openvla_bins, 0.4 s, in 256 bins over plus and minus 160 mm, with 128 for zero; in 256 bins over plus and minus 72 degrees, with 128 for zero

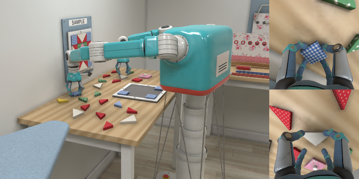R -79 -117 1963, -1 95 30, 56 -24 79, 68, tips 0 -41 123, 40 0 123, 0 41 123, -40 0 123. L -339 20 1627, -1 95 31, 90 14 -41, 50, tips 0 31 123, 32 0 123, 0 -32 123, -31 0 123. Base. Camera 535, 1 -95 -31

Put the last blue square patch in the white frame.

128 128 128 128 128 128 138 128 128 128 128 128 128 128 128 128 128 128 128 128 124 126 128 128 128 70 128 127 127 126 128 126 128 130 126 130 128 126 128 128 128
